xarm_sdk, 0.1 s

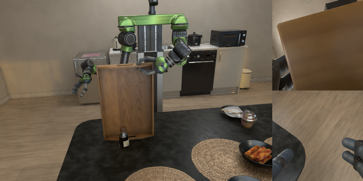R 399 -608 201, 41 -50 -77, -77 -63 0, 76, tips 0 -47 146, 12 46 147, -12 46 147. L 715 -191 453, -26 -96 -5, 35 -5 -94, 7, tips 0 10 145, 12 -18 146, -12 -9 146. Camera 1724 -300 703, -93 8 -36, 10 99 -4
right.set_servo_cartesian([399.0, -608.0, 200.6, -179.9, -40.0, -50.7])
right.set_gripper_position(512)
right.move_thumb(0.0, -47.0, 145.6)
right.move_index(11.5, 46.0, 146.7)
right.move_middle(-11.5, 46.0, 146.7)
left.set_servo_cartesian([714.7, -191.2, 453.2, -93.0, 20.3, 163.7])
left.set_gripper_position(45)
left.move_thumb(0.0, 10.2, 144.7)
left.move_index(11.5, -17.8, 146.0)
left.move_middle(-11.5, -9.5, 145.9)

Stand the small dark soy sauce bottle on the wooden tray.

right.set_servo_cartesian([398.9, -608.0, 200.7, -179.9, -40.0, -50.7])
right.set_gripper_position(516)
right.move_thumb(0.0, -46.7, 145.6)
right.move_index(11.5, 46.4, 146.7)
right.move_middle(-11.5, 46.4, 146.7)
left.set_servo_cartesian([698.2, -191.6, 455.0, -93.8, 22.2, 163.4])
left.set_gripper_position(0)
left.move_thumb(0.0, -8.6, 134.9)
left.move_index(11.5, -2.1, 140.3)
left.move_middle(-11.5, 5.3, 139.1)
